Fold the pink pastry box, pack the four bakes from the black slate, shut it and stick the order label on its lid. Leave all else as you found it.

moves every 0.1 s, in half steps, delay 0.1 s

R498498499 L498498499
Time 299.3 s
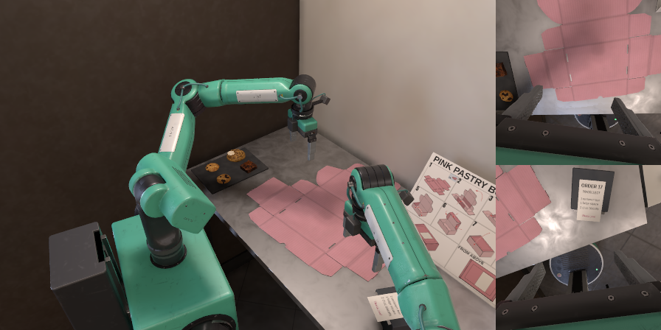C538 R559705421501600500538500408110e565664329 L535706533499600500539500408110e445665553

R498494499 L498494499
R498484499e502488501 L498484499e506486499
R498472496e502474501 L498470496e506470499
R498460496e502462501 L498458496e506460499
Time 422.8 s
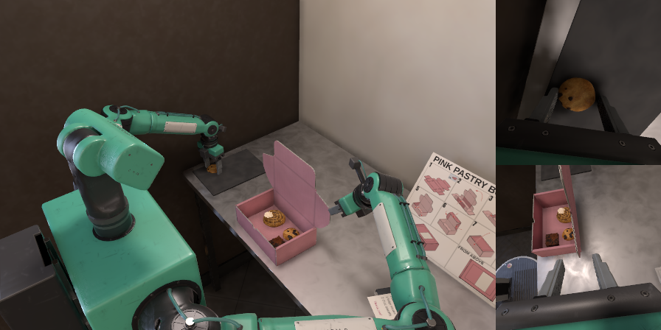C538 R554717473465577554583500555045e567682351 L452773598501600501573499432063e382680546

hold
L496506499502500501497
hold
L496506499502500501497
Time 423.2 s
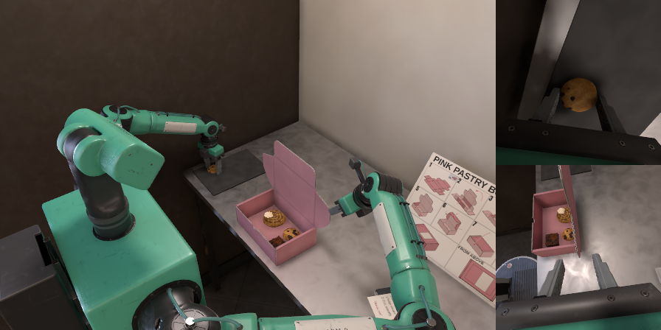C538 R554717473465577554583500555045e567682351 L452773598502600501573499432057e382679546

hold
L496506499502500501497
hold
L496506499502500501497
L496504499
L496490499
L497470500
L500442500502500501497
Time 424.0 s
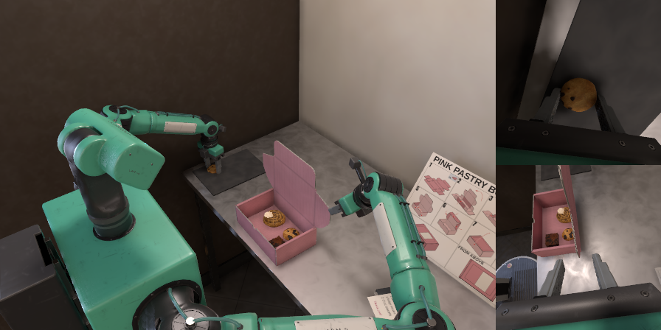C538 R554717474465577553583500555045e567682351 L451772598501600501573500432056e381679546

L498426496
L499436494
L500458497
L498480499500500500500
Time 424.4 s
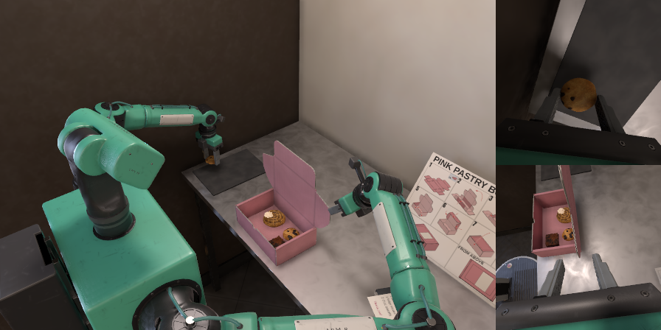C538 R554716473465577554583500555045e567682351 L451759598501600501573500432055e377675545

hold
hold
hold
L510492479501502498500
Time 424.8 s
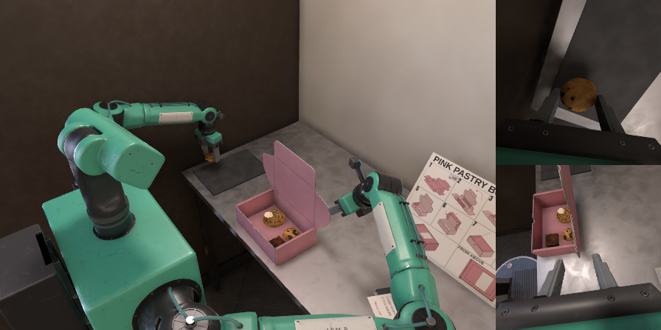C538 R554717473465577553583500555045e567682351 L451757598501600501573500432055e377675545

L521488460503504497500
L534480437503506497500e497490500
L547474416503508497500e502486501
L551472405504508495500
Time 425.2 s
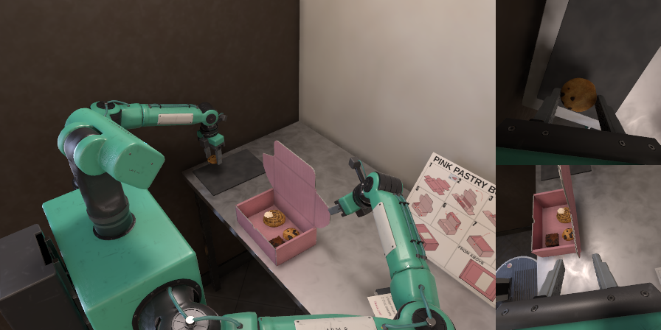C538 R554717473465577553583500555045e567682351 L457755588503600503570500429055e375673545

L551474405504510495500
L550474406504510495500
L551472405502510494500
L552474403502508494500
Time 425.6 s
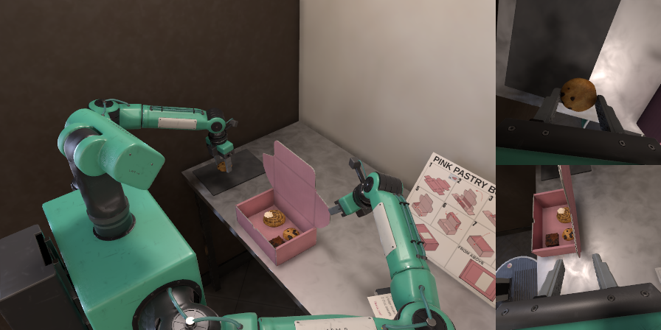C538 R554717473465577553583500555045e567682351 L469749567507600506565500424055e376672545

L552476403503508497500e539492509
L551482402503510497500e546488510
L551484402504508495500
L551490402503506497500
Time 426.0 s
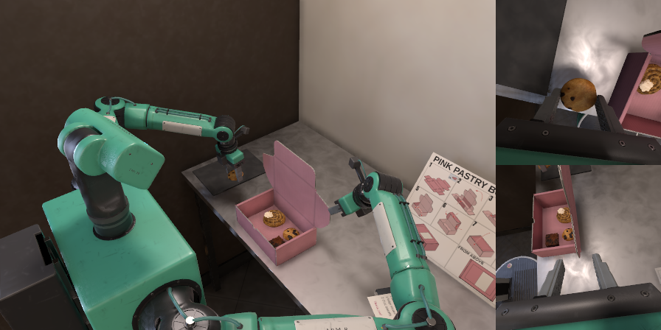C538 R554717473465577553583500555045e567682351 L480745546510599507560500420055e384671547

L552494400501506496500
L551498399501506496500
L549498400503506497500e581500503
L549498400501506498500e587498499
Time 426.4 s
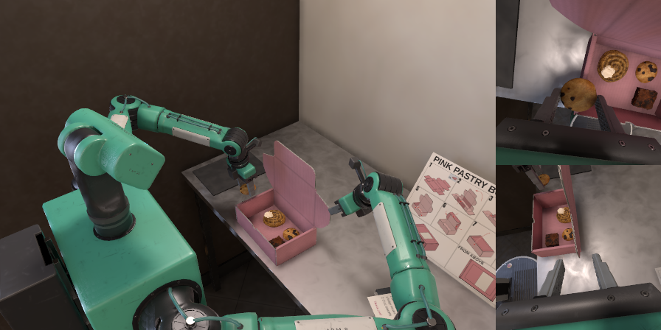C538 R554717473465577553583500555045e567682351 L491744524513599508556500417055e399672548

L548504405501506498500e588508495
L536530426e573516493
L525558448499502502500
L510576472497502503500
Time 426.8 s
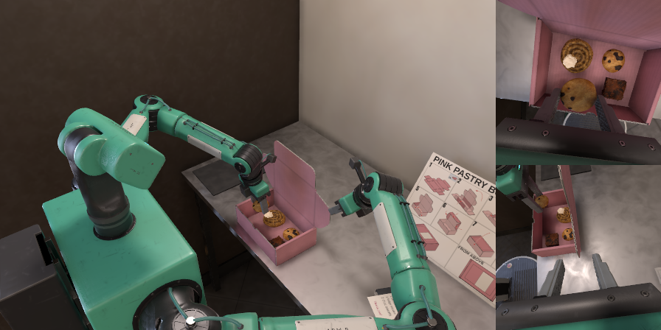C538 R555717473465577554583500555045e567682351 L501749506513599509554501416055e416675546

L502582491497502503500
L497578500496500502500
L497566500496500502500
L498550499e512520495
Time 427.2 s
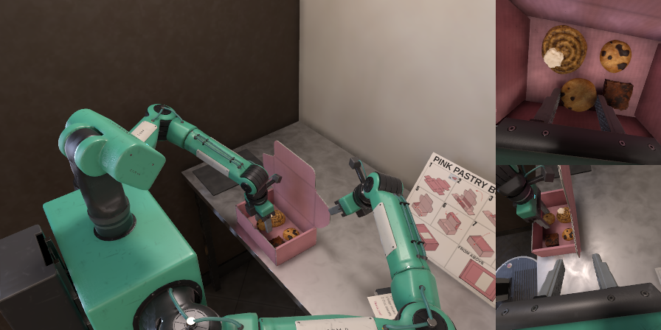C538 R554717473465577553583500555045e567682351 L502765504511599507553500415055e419682545

L498536496
L498518499
hold
hold
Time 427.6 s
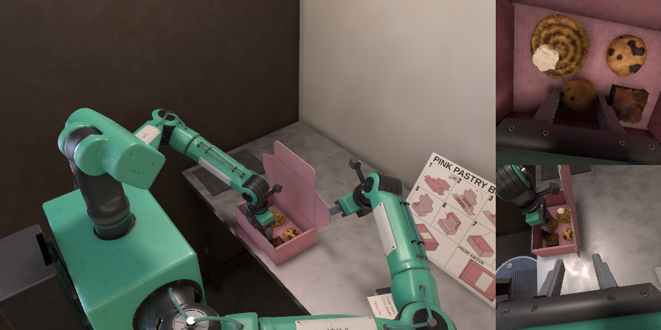C538 R555717473465577554583500555045e567682351 L502774504510599506553500415055e420685544

hold
hold
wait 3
R495498493501504498505 L497498500502500501512
R492498488501506498500 L498494499
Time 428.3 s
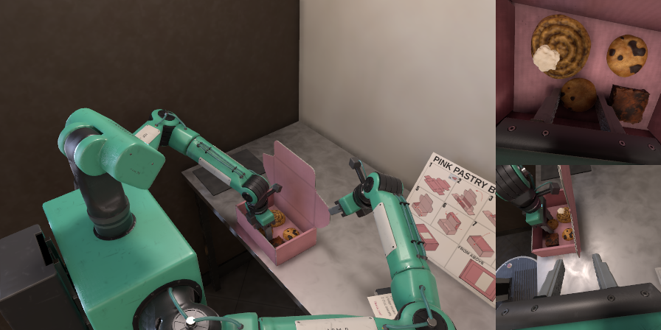C538 R554717473465577554584500555048e567682351 L502774504510599506553500415055e420685544

L498468499501500498500
L498436499501500496500
R498500499 L498412499503500497500
L500400500504502495500e486456507
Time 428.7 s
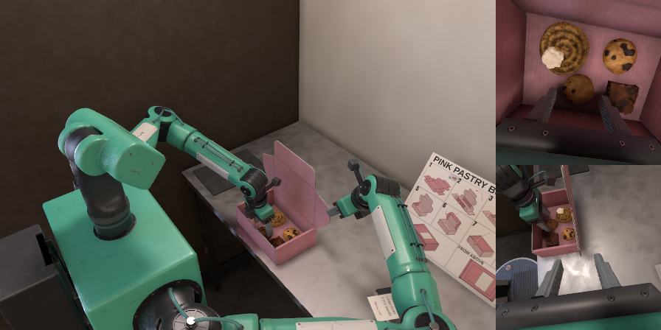C538 R554717472467577555585499553050e567682349 L501761504512599507553500415067e418680545

L494404510502508491500e471454507
L488416521501518490500e451462509
L484440531499526489500e438474508
L481464539497532487500
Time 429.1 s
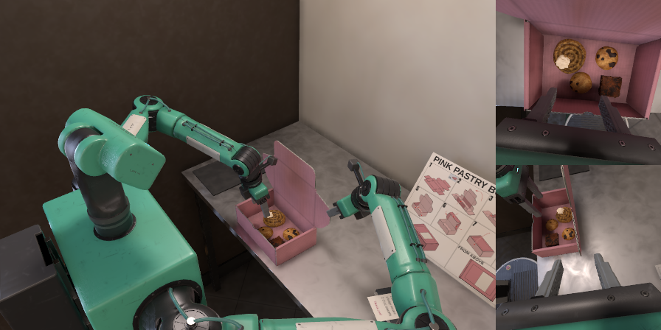C538 R554717472467577555585499553050e567682349 L500745508519598507544498410067e411673547

L479476540496534489500
L479478540496532489500
L481478539496532489500
L481480539499534489500
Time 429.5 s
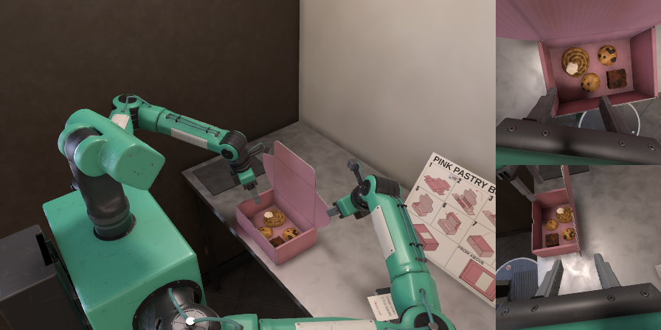C538 R554717472467577555585499553050e567682349 L495739518529596497517492402067e391671547

L479480537499534489500
L479480537496534489500
L479480537496534489500
L479480537496534489500
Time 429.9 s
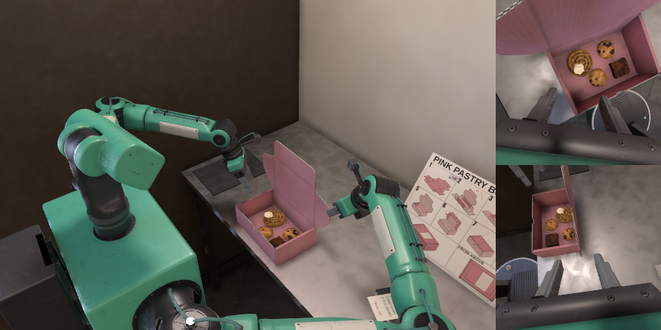C538 R554717472467577555585499553050e567682349 L491735527536592487491490401067e379671546

L482478537497534487500
L486478538497534487500
L491478539497534487500
L496476539497534487500
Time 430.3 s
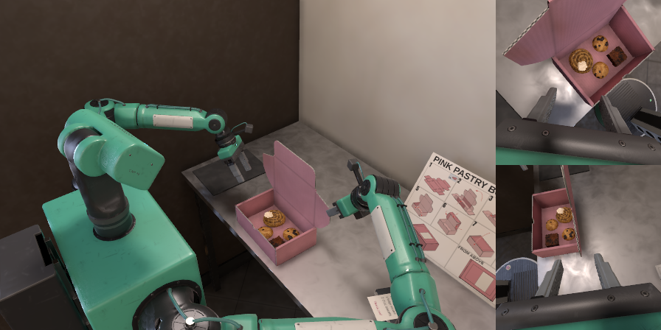C538 R553717472467577555585499553050e567682349 L488730536540588475465490407067e373672544

L502478538496534489500e515498504
L508476538497534487500e523496506
L513476537497534487500
L519476537497532487500
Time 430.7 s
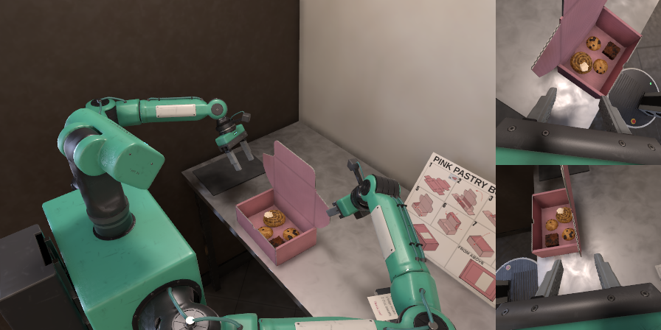C538 R554717472467577555585499553050e567682349 L489726544540584464444492417067e374671545

L525476539497532487500
L529474540497532487500
L529474540497532487500
L527476536499530486500
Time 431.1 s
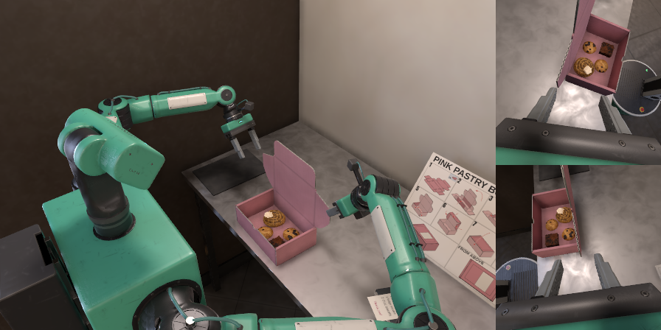C538 R554717472467577555585499553050e567682349 L495720555537579451423497436067e387673547

L522482526499524489500
L513486516499516494500
L505492507500508497500
hold
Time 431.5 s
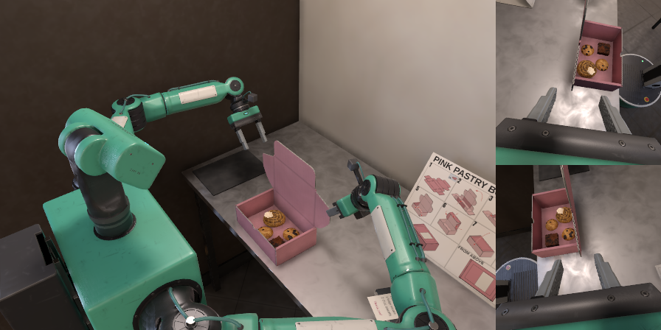C538 R554717472467577555585499553050e567682349 L499717560535576446415501447067e395674548

hold
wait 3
R501498496
hold
R501498496
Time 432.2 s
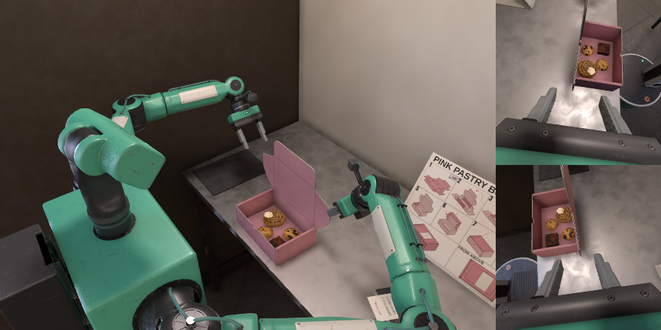C538 R554717472467577555585499553050e567682348 L499718560535576446415501447067e395674548

hold
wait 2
R496506502 L504504493500500500482
R491514508 L507514485
R486528517 L512526476e513506500
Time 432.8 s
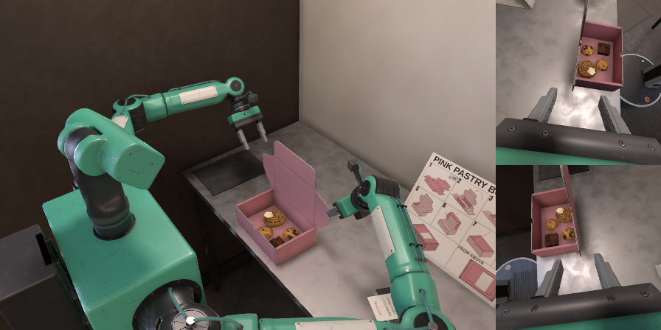C538 R553718473467577555585499553050e567683349 L500719558535576446415501447049e395674548

R482538524 L517536470e511504499
R478542529501500498500 L520540467
R483540527 L518538469
R486530520 L512530473
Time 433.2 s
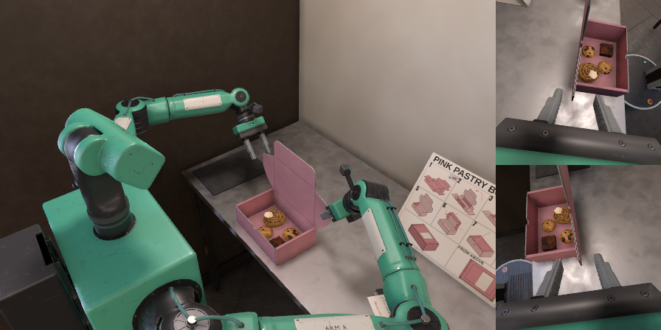C538 R549727480467577555585498553050e566687355 L504728552535576446415501447049e397676548

R490518512 L507518482
R493506505 L503506490
hold
hold
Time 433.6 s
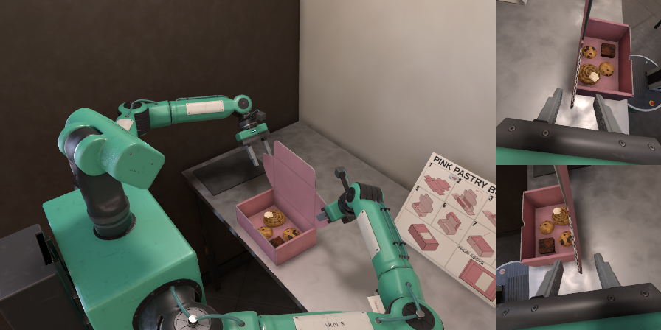C538 R548730482467577555585498553050e565689357 L505731550535576446415501447049e398677548

hold
hold
R498498496500500500460 L500498497501500498460
R498498496500500500460 L500498497501500498460
R500498497500500500463 L498498496500500500460
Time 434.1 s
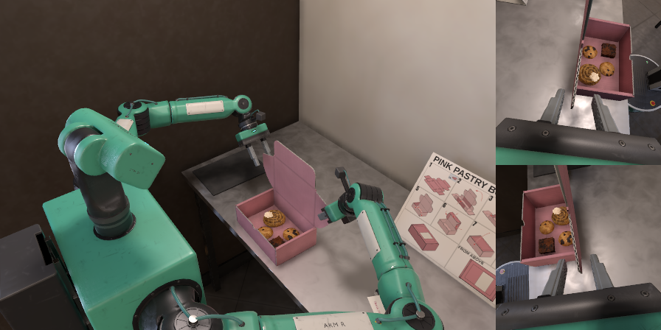C538 R548730481467577555585498553026e566689357 L505731550535576446415502447033e398677548

L498496496500500500478
hold
hold
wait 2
R498498496500504500500e502492501 L498498496500498500500
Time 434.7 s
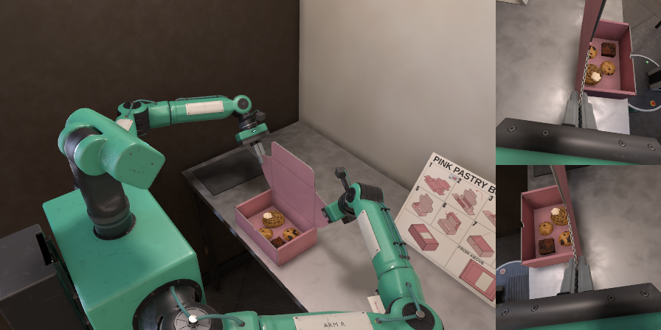C538 R548730481467577555585499553002e565689357 L505731550535576446415502447002e398677548

R494498495500516500500 L495498493500486500500
R488500493500528500500 L491498489500472500500
R484500492501534498500 L486500486500466500500
R484502492500536500500 L487500484499464502500
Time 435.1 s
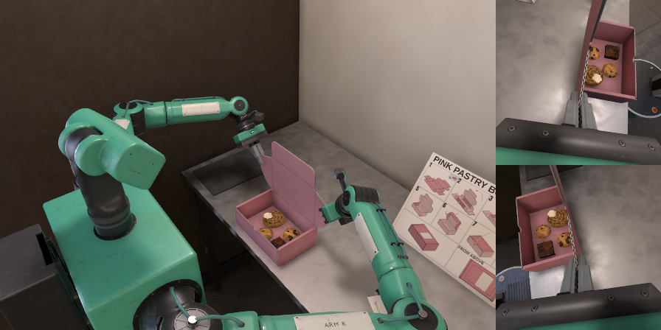C538 R547730481476577559592498540002e567685354 L503731549543576452424502435002e389677547

R485502493499534502500 L490500487499464502500
R485502496499534502500 L492502485500466503500e467488496
R485502496499534502500 L492502485500466503500e470486496
R484502497499534502500 L493502484500464503500
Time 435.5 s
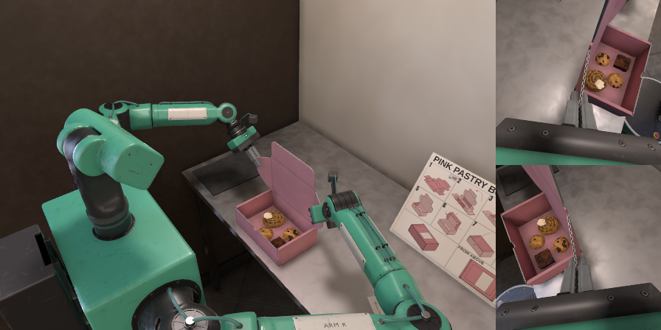C538 R543730480492576564599499514002e567683353 L501731547554576464443501418002e380675546

R483502499499536502500 L493502484500464503500
R484502500499536502500 L493502484500466503500
R484502500499534502500 L496502483500466503500
R485502503499534502500e493508536 L496502483500466503500
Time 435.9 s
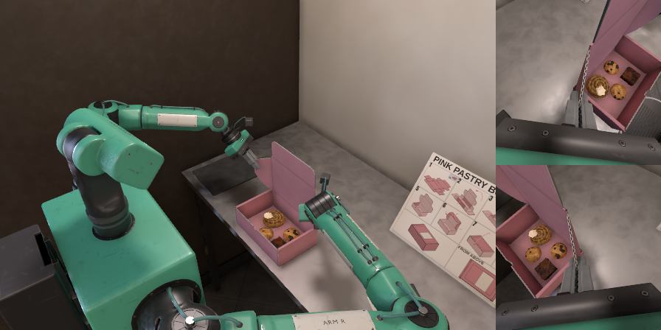C538 R540730479509576565599499487002e566685357 L500731544562576480468501405002e373673544

R485502503499536502500 L497502482500466503500
R486502504499534502500 L498502483500466503500
R486502504499534502500 L498502483500466503500
R488502505499536502500 L498502483500466503500
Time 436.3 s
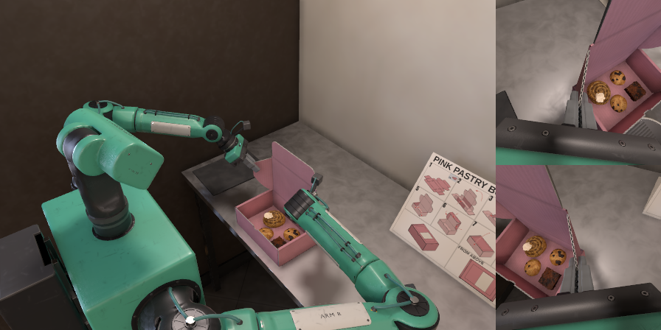C538 R537730480523576561594500465002e565687363 L499731541565576494491501400002e371673544

R486502507499536502500 L500500484500466503500e519494505
R488502508499534502500 L503500484500464503500
R489502507499534502500e481504554 L504500485500464503500
R489502507499536502500 L504500485502466501500
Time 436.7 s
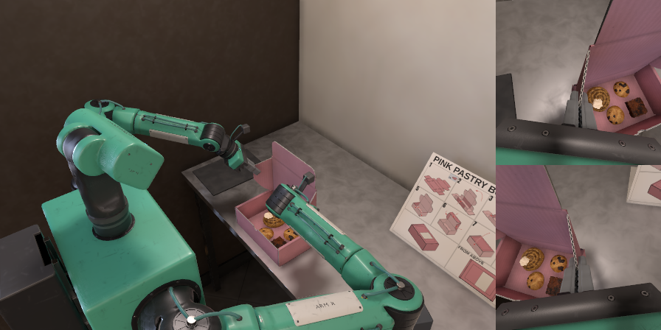C538 R534730482538576553581500441002e562689373 L499731538564576511518500402002e373672544

R489502507500536500500 L503500484500466500500
R489504507500534497500 L503500484501466498500
R488506505502534494500 L501502483504466495500
R485508503506532492500 L498504483506468490500
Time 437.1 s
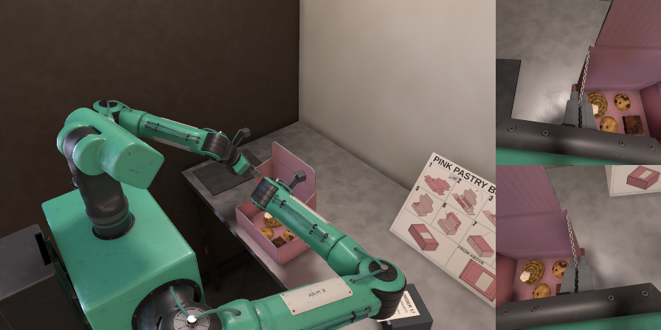C538 R531731485553574540560500420002e555692388 L500732534559575530545500411002e381675546

R483510499509526486500e475510542 L493506481508474484500
R481514492513518482500 L489510483511482481500
R480518486514510477500 L483514483515490476500
R480522483515506473500 L479516485517496473500
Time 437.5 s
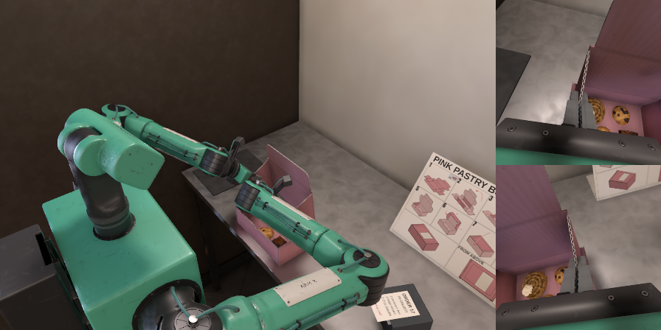C538 R527733485568563538547503412002e551695394 L499734530562564545559498420002e382680546

R481524482517502470500 L477518486519500471500
R483526483516500469500e482514519 L479520488520500470500e484526494
R484528484514500468500e481510523 L482522490519502471500
R487528484514500468500 L484522492519504471500
